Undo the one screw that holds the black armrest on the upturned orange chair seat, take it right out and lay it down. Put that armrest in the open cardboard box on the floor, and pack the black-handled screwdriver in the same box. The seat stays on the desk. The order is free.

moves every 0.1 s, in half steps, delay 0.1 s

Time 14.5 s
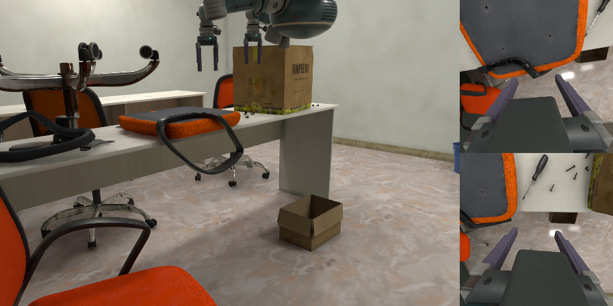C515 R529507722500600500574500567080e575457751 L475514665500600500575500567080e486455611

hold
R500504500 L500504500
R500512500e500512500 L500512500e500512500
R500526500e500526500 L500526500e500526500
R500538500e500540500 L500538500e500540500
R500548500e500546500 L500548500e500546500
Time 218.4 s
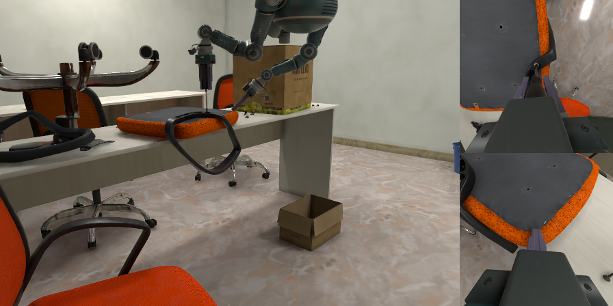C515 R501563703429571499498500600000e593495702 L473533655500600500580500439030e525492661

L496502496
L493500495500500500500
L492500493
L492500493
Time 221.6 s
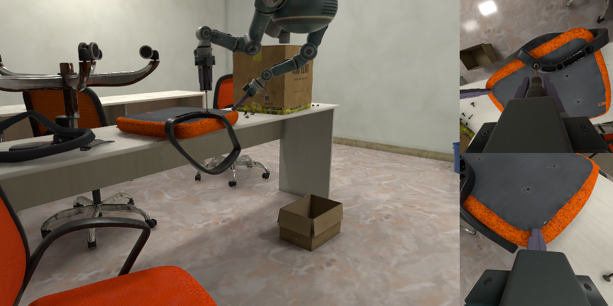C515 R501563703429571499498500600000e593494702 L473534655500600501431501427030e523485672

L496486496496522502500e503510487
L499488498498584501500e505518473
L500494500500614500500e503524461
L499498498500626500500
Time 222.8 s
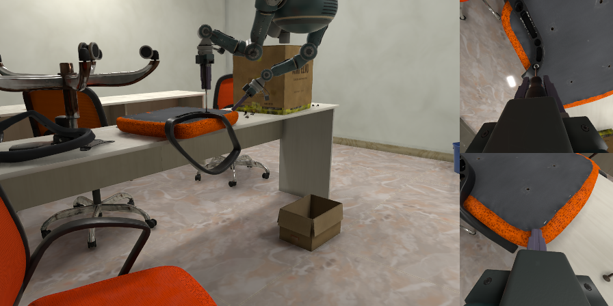C515 R501563703429571499498500600000e593495702 L473533654500600500459500591030e524491663

L499498498498630501500e501500502
L497498499497630499500e500500500
L496498497499630498500e497498499
L496498497500628500500e499500498
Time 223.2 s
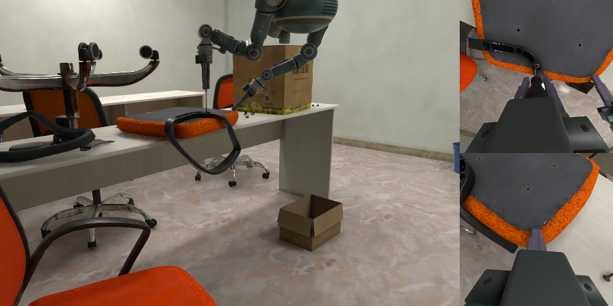C515 R501563703429571499498500600000e593494702 L473533654500600499545501589030e524491663

L496498497500630500500e500500500
L498500496498630501500e501500502
L496498497498630501500e500500500
L497498499500630500500e500500500
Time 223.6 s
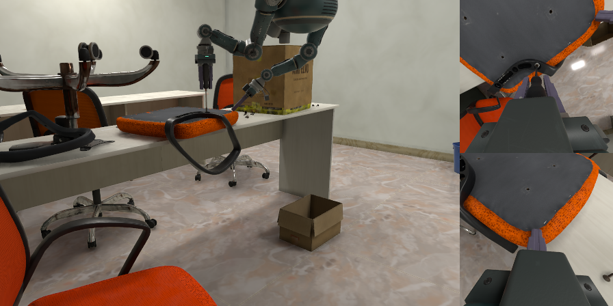C515 R501563703429571499498500600000e593494702 L473533654500600500598500521030e524491663

L497498499500624500500e499500498
L498502501500602500500e501502497
L500504500500572500500
L498504501500538500500
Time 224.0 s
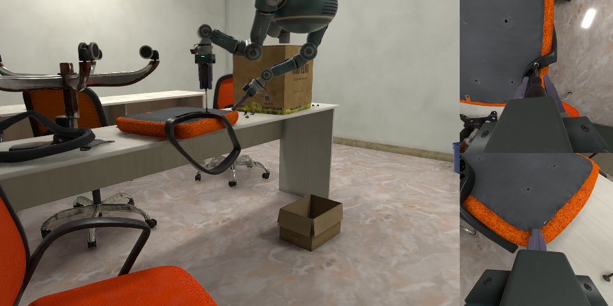C515 R501563703429571499498500600000e593495702 L473533654500600500585500447030e524491662

L497502499500514500500
L496502496
L495500494
L492500493
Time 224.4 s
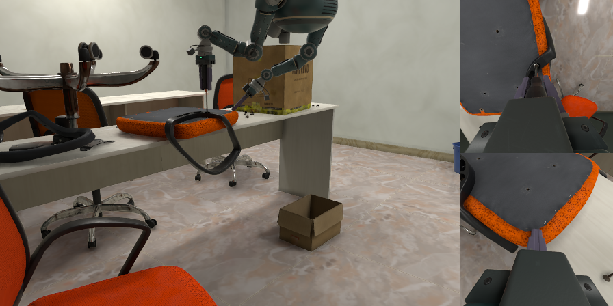C515 R501563703429571499498500600000e593495702 L473534654500600500579500438030e524492661

L492500493
L492500493
hold
hold
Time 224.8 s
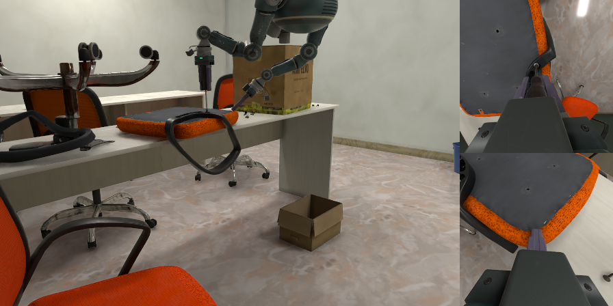C515 R501563703429571499498500600000e593495702 L472534654501600501579500438030e523492661

L496498497496486504500
L499500498496468504500e511492522
L499500498497430504500
L499498498498398501500
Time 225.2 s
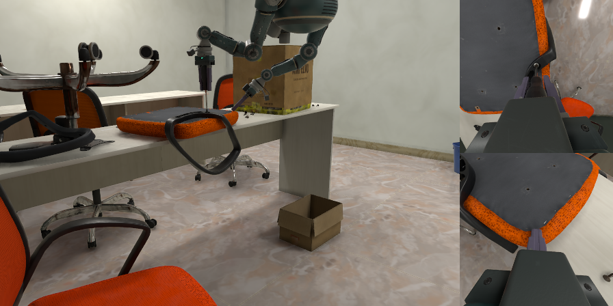C515 R501563703429571499498500600000e592494702 L473534654500600500586500450030e524490664

L497498499498378501500
L497498499498374501500
L497498499499372503500e500484527
L497498499499372503500e502496508
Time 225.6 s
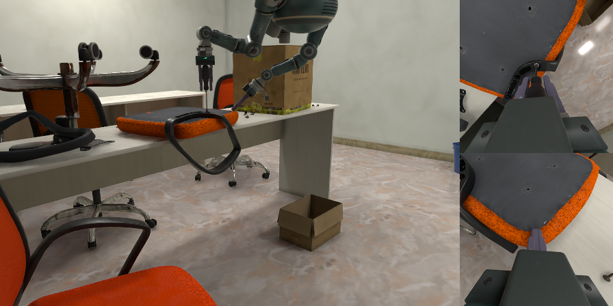C515 R501563703429571499498500600000e593494702 L473534654501600500596499529030e524486672

L497498499499374503500e504504498
L495498498499374503500e503502496
L495498498499374503500e504502498
L495498498499374503500e504502498
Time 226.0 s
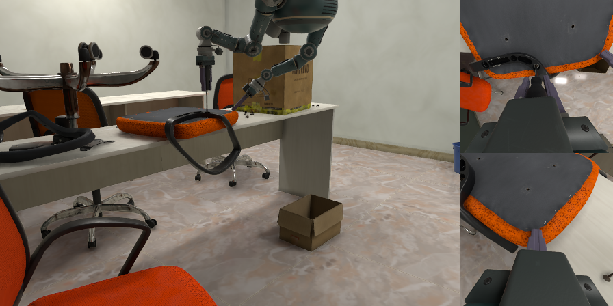C515 R501563703429571499498500600000e592494702 L473534654501600500540500592030e524486671

L493498499499374503500e503502501
L493498499497372504500e504500503
L493498499497372504500e504500503
L492498497497372504500e504498503
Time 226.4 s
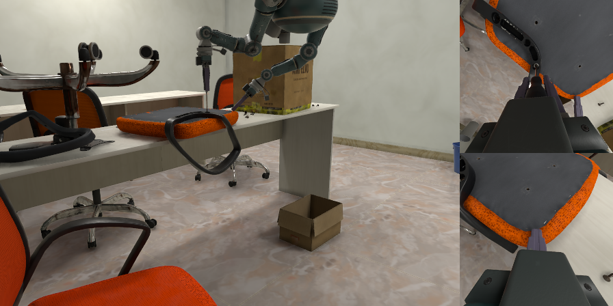C515 R501563703429571499498500600000e593494702 L473534655501600500456500590030e524486672

L494498496497372504500e504498503
L493498495497374504500e504498503
L493498495497374504500e504500503
L493498495497374504500e502500504
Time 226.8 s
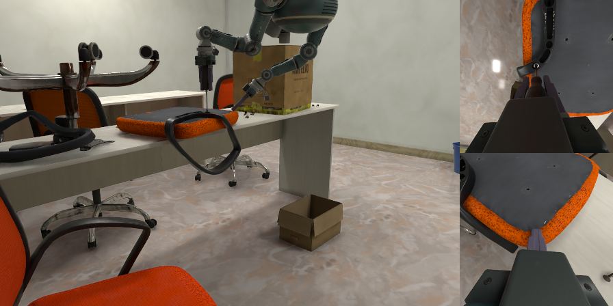C515 R501563703429571499498500600000e592494702 L473534655501600501403501525030e523486672

L493498495496374502500e502500504
L493498495496372502500e503500501
L495498494496372502500e502496504
L495498494496384502500e503496505
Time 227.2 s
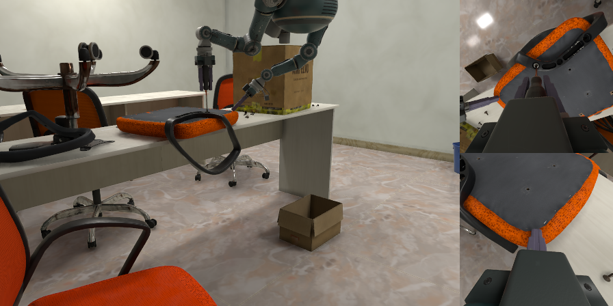C515 R501563703429571499498500600000e593494702 L472534655501600501418501442030e523485672

L496492496496448502500e502502499
L496486496496522502500
L498488496498584501500
L499494498500614500500
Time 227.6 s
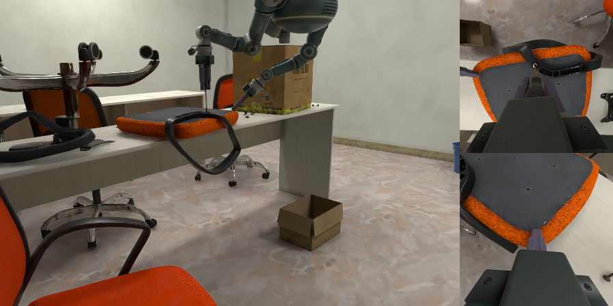C515 R501563703429571499498500600000e593494702 L472533654499600499432499426030e523487671

L500498500500628500500
L501498502500630500500
L500500500499630498500e502512477
L499500498499628498500e499502494
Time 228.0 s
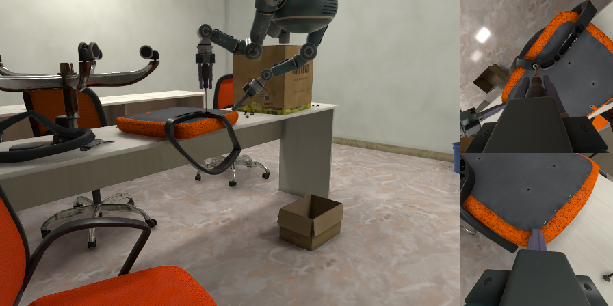C515 R501563703429571499498500600000e593494702 L473532655499600499400499504030e524491663

L497498499500628500500e499498503
L499498498500628500500e501500502
L499498498499628498500e499500503
L499498498499628498500e499500503
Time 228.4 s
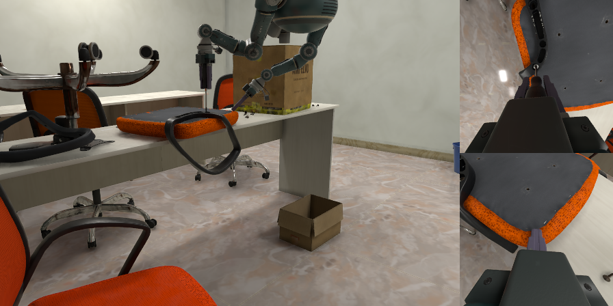C515 R501563703429571499498500600000e593494702 L473532654499600500439500579030e524491664

L498498496500632500500e500500500
L498498496500630500500e502500499
L498500496498630501500e502500499
L496500497498628501500e500500500
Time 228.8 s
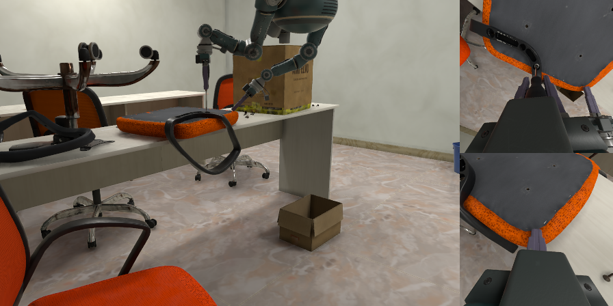C515 R501563703429571499498500600000e593494702 L473532654500600500523500597030e524491664

L496498497500630500500e498500501
L496498497500630500500e498500501
L496498497500632500500e500500500
L497498499498630501500e500500500
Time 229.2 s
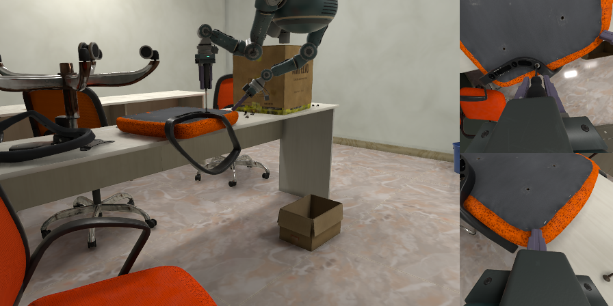C515 R501563703429571499498500600000e593494702 L473532654500600500590500544030e524491664

L496498497498630501500e500500500
L497500499498624501500e500502500
L498500501500602500500e501502497
L499502503500574500500
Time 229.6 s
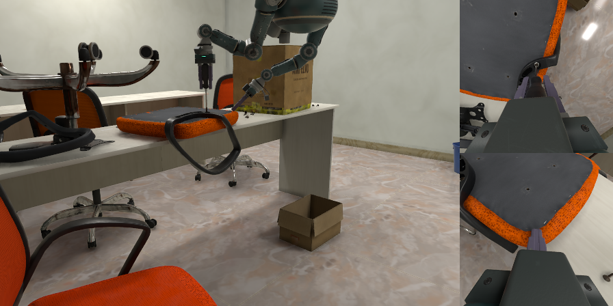C515 R501563703429571499498500600000e593495702 L472533654499600500592500460030e524491663

L500504500500538500500
L497504499500514500500
L496502496
L492500493
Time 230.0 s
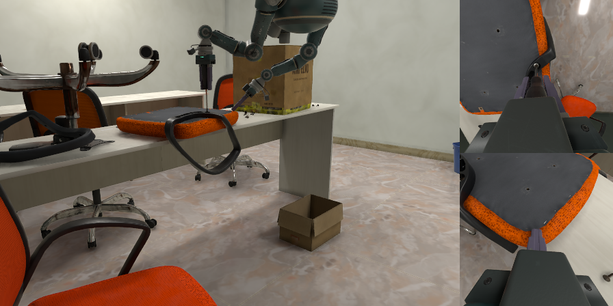C515 R501563703429571499498500600000e593494702 L473533654500600500579500439030e524492662

L493500490
L491500491
hold
hold
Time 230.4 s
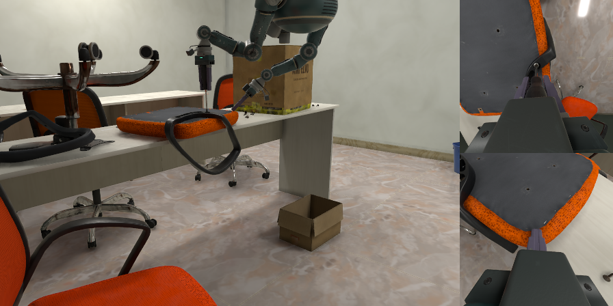C515 R501563703429571499498500600000e593494702 L472534654501600502579500439030e523492661

hold
L496498497496486504500e507496514
L499500498495468503500
L500500500496430502500
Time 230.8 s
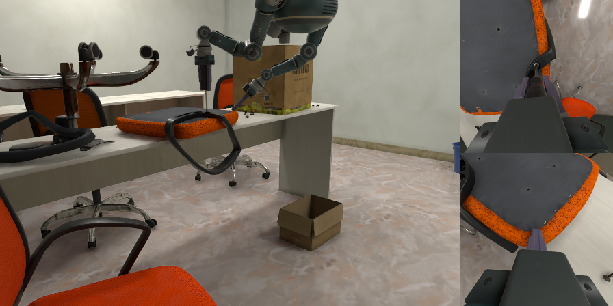C515 R501563703429571499498500600000e593494702 L472534654500600501585500447030e524491663

L499498498498398501500
L499498498498378501500
L499498498498374501500
L497498499499372503500e499484525
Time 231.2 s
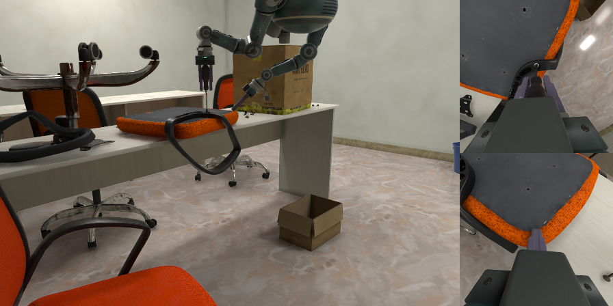C515 R501563703429571499498500600000e593494702 L473534654500600500598500519030e524487671

L497498499499372503500e502494508
L497498499501372502500e503502496
L496498500499374503500e503504496
L496498500499374503500e503504496
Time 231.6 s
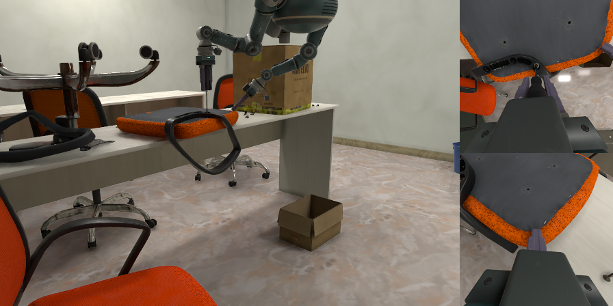C515 R501563703429571499498500600000e593494702 L473534654501600500548500588030e524486671

L496498500499374503500e504502498
L495498498500374504500e504502498
L493498499499374503500e503500501
L493498499497374504500e501500502
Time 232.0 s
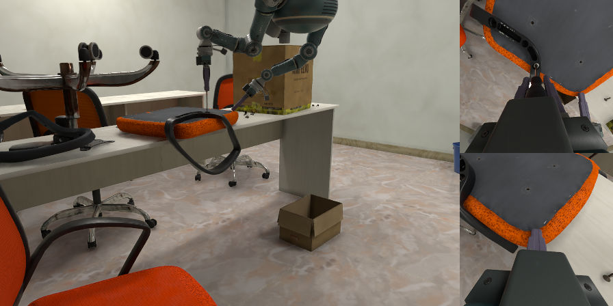C515 R501563703429571499498500600000e593494702 L473534655501600501466500594030e524486671

L492498497497372504500e502498504
L492498497497374504500e502500504
L491498495497372504500e502498504
L493498495497372504500e504498503
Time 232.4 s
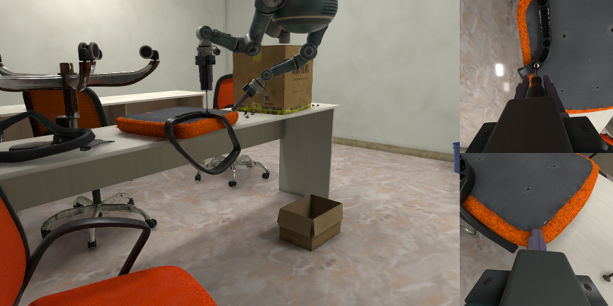C515 R501563703429571499498500600000e593495702 L473534655501600501406501534030e523486672

L493498495497372504500e503496505
L493498495496374502500e503496505
L493498495496372502500e502498504
L495498494496374502500e502498504
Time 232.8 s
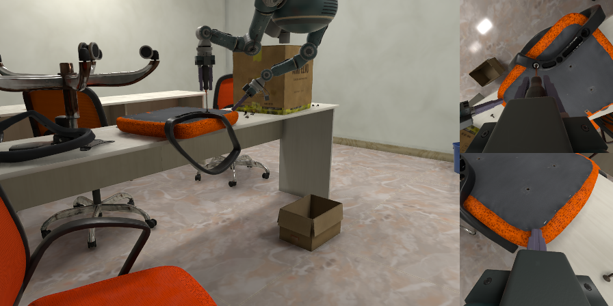C515 R501563703429571499498500600000e592494702 L473534655501600501413501451030e523485673

L495498494496386502500e501498506
L495492494496448502500e502502499
L497486495496522502500
L499488498498582501500
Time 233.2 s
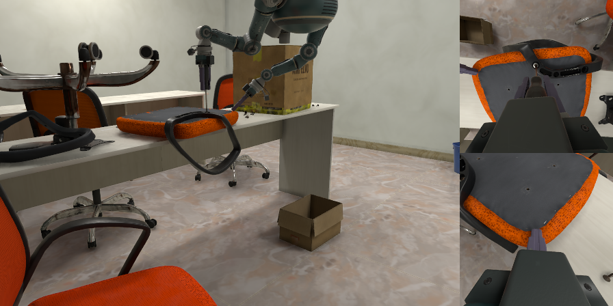C515 R501563703429571499498500600000e593494702 L472533654500600500438499421030e523485672

L498494501500614500500
L498498501500626500500
L500498500499630498500
L502500499499628498500e502514477
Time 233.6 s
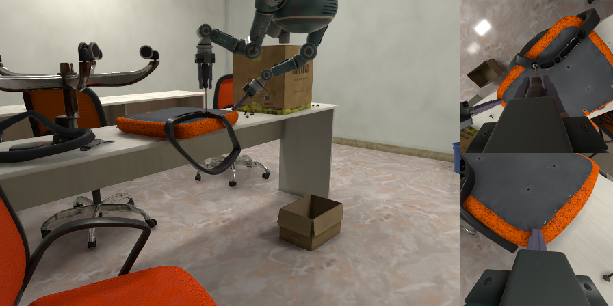C515 R501563703429571499498500600000e593494702 L472532655499600499400499492030e524490665

L501500497500628500500e502504495
L500498500502630499500e502498504
L499498498500630500500e500498500
L499498498500630500500e500500500
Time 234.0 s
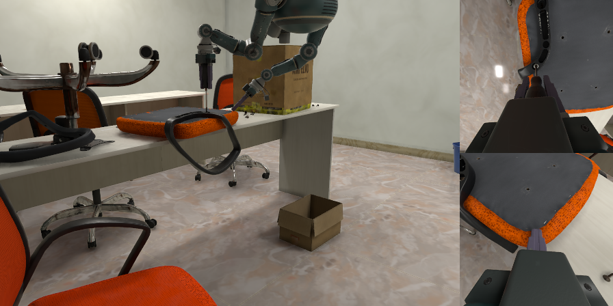C515 R501563703429571499498500600000e593494702 L473532655500600500430500572030e524490664

L498500496498630501500e501500502
L498498496498630501500e498500501
L498498496498628501500e498500501
L498498496499628498500e497500499
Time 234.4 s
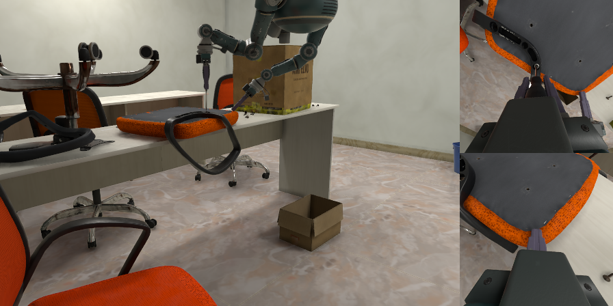C515 R501563703429571499498500600000e593495702 L473532654499600500511500599030e525491664

L496498497499630498500e497498499
L496498497500630500500e498498501
L496498497500628500500e501500502
L496498497498630501500e500502500
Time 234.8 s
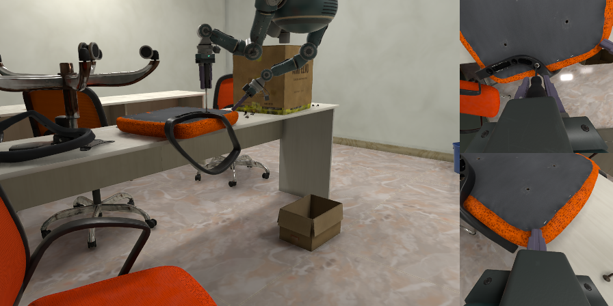C515 R501563703429571499498500600000e593494702 L473532654500600500584500554030e524490664

L495498498498630501500e499500498
L496500497500630500500e499500498
L497500499500624500500e499500498
L498500501500602500500e501502497
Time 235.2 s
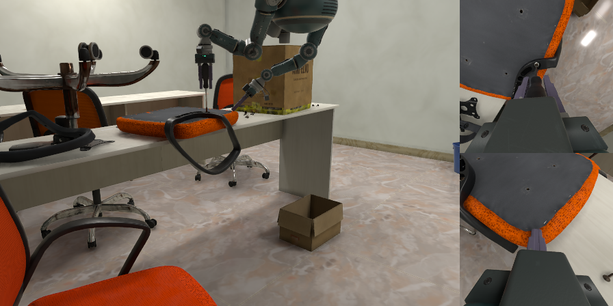C515 R501563703429571499498500600000e593494702 L473532654500600500595500470030e524491664

L499502503500574500500
L498504501500538500500
L499504498500514500500
L496502496
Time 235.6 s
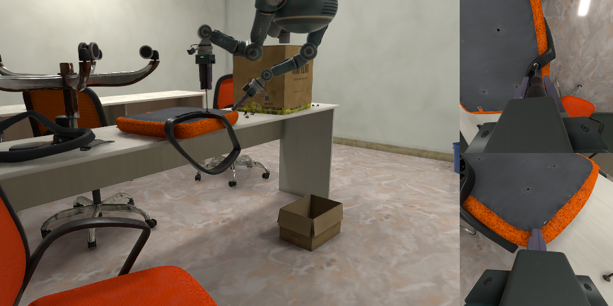C515 R501563703429571499498500600000e593494702 L473533654500600500580500440030e524491662

L494500492
L491500491
L492500493
L492500493
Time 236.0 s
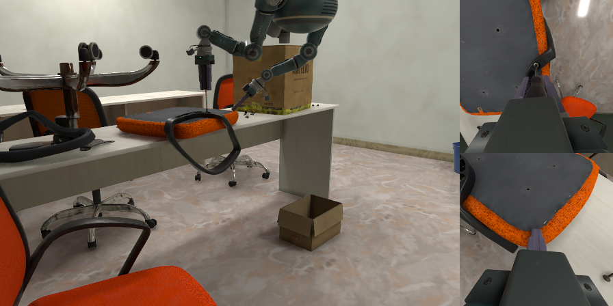C515 R501563703429571499498500600000e593494702 L472534654501600501580500440030e523491661

hold
hold
hold
L496498497496486504500e507496514
L499500498496466504500
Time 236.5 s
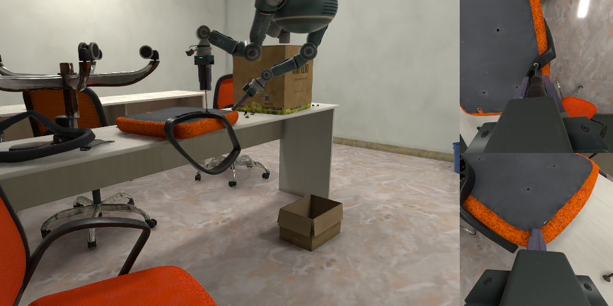C515 R501563703429571499498500600000e593494702 L472534654501600501580500440030e523491662

L500500500497430504500
L499498498498398501500
L499498498498378501500
L499498498498374501500
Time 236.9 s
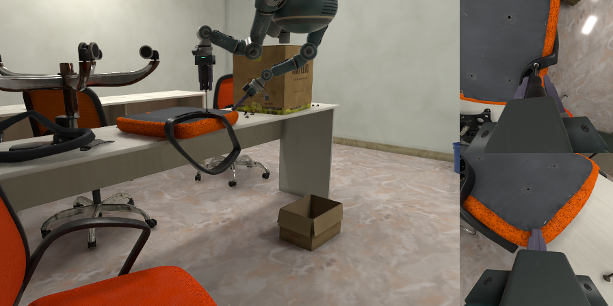C515 R501563703429571499498500600000e593494702 L473534654500600500599500488030e524488669

L499498498499374503500e500486522
L497498499499372503500e503498505
L497498499499372503500e504504496
L496498500499372503500e503504496
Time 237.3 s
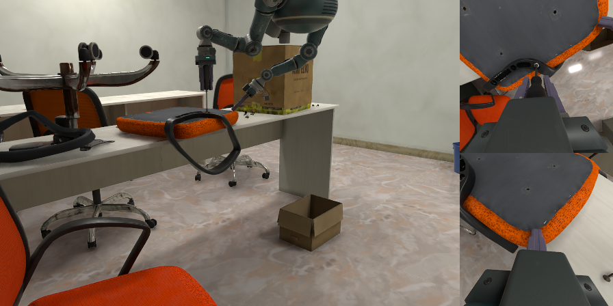C515 R501563703429571499498500600000e593494702 L473534654501600500573500568030e524486672

L496498500499374503500e503504496
L494498501499374503500e504502498
L493498499499372503500e504502498
L493498499499372503500e504500500
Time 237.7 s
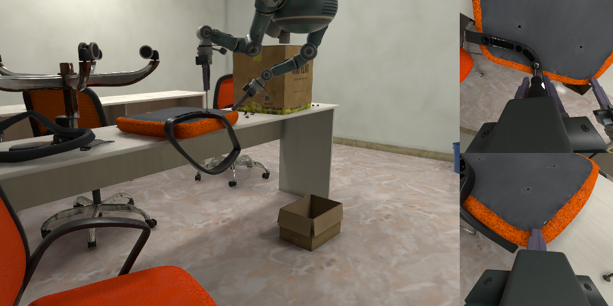C515 R501563703429571499498500600000e593494702 L474534655501600500496500600030e524486671

L493498499497374504500e504500503
L493498499497374504500e504500504
L492498497497374504500e502500504
L491500495497374504500e504498503
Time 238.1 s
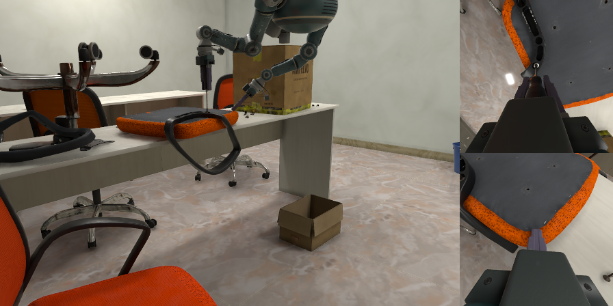C515 R501563703429571499498500600000e593495702 L473534655501600501422501562030e524486672

L491498495497372504500e502496504
L493498495497372504500e503496505
L493498495496374502500e502496508
L493498495496374502500e501496506
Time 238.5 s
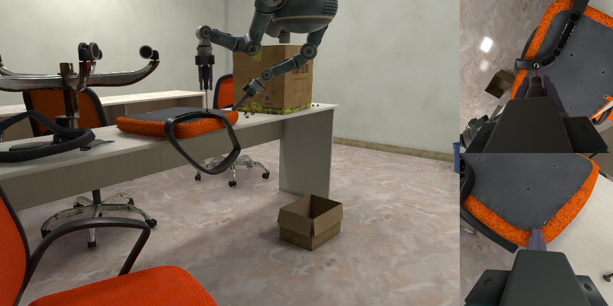C515 R501563703429571499498500600000e593494702 L473534655501600501402501480030e523485673

L494498492496374502500e501496506
L495498494496386502500e501496506
L495492494496448502500e502502499
L497486495496520502500
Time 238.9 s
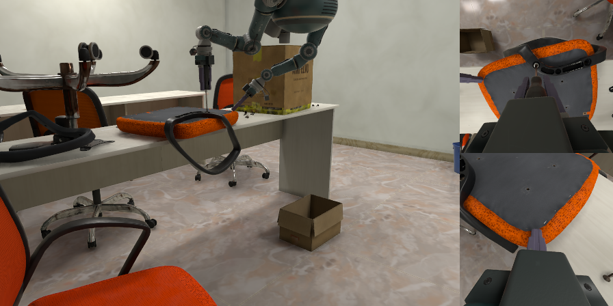C515 R501563703429571499498500600000e593494702 L472534655500600501446501416030e523484673

L499488498498582501500
L500494500500614500500
L500498500499626498500
L500498500499630498500
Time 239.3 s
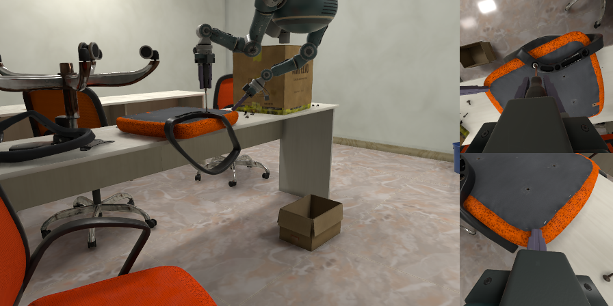C515 R501563703429571499498500600000e593494702 L472532654499600499409499458030e524489668

L500500500500630500500e503514474
L502500499500628500500e503506492
L500498500500628500500e502500504
L501498497499628498500e499500503
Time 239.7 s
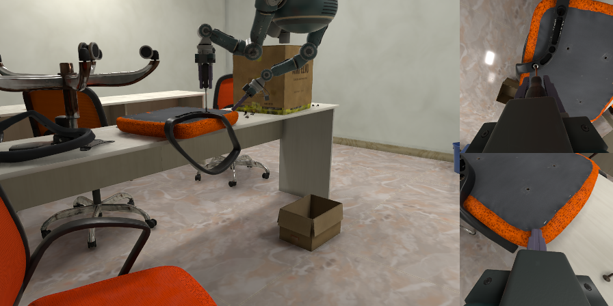C515 R501563703429571499498500600000e593495702 L473532655499600500410500544030e524491664

L498498496499628498500e498498501
L498498496500630500500e500500500
L498498496500630500500e501500502
L500500496500630500500e501500502
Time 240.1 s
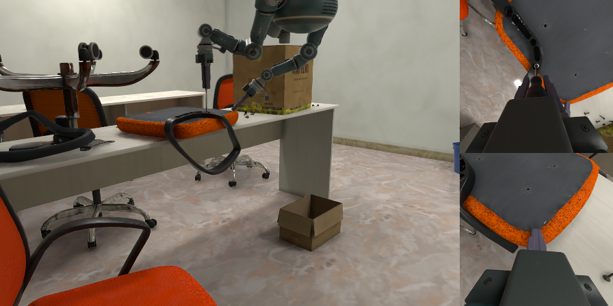C515 R501563703429571499498500600000e593495702 L473532654500600500478500598030e524490664

L498498496498628501500e500500500
L496498497498628501500e500500500
L496498497498630501500e497500499
L496498496500630500500e497498499
